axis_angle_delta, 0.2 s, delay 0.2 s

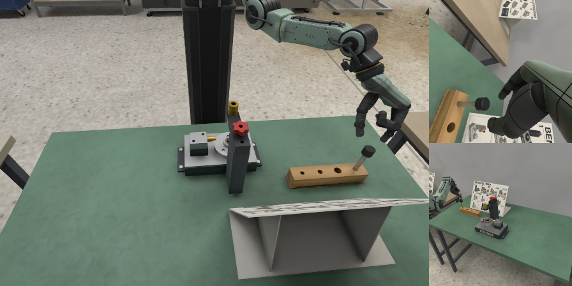R 752 351 196, 45 -23 -86, 44 90 -1, 27, tips 19 24 149, 20 88 150, 8 52 89, -13 48 80. Base. Camera 1158 -185 677, -67 12 -73, 16 99 2

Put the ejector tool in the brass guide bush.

position: 0.4 1.3 -1.7; rotation: -0.07 -0.47 0.88 6.3; gripper: 2.7; thumb: 0.0 0.0 0.0; index: 0.0 0.0 0.0; middle: 0.0 0.0 -0.1; ring: 0.0 0.0 0.0
base: 0.0 0.0 0.0
